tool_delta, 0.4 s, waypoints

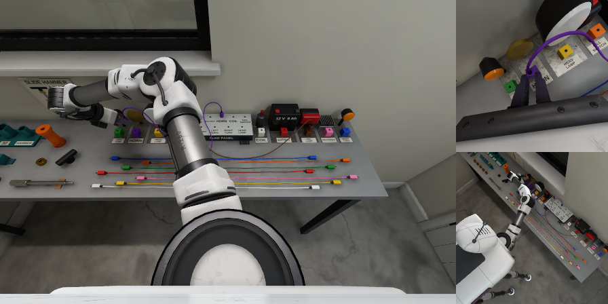R -417 536 524, 19 85 49, 93 0 -36, 13. Base. Head 0 55. Camera 1449, 0 82 57, 100 0 0

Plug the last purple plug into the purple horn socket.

R491499537504507494487 B500500500 E499500
